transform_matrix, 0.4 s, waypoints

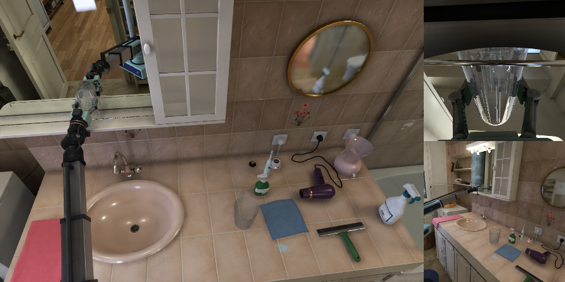R 829 -662 1369, 63 -77 10, 77 64 -1, 65. Base. Camera -192 -233 2132, 41 -55 -73, -80 -61 2
matrix: 0.061 0.771 0.634 0.829 -0.084 0.637 -0.766 -0.662 -0.995 -0.007 0.104 1.369; gripper: 0.065
base: 0.000 0.000 0.000

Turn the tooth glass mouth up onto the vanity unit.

matrix: 0.061 0.771 0.634 0.827 -0.084 0.637 -0.766 -0.660 -0.995 -0.007 0.104 1.397; gripper: 0.056
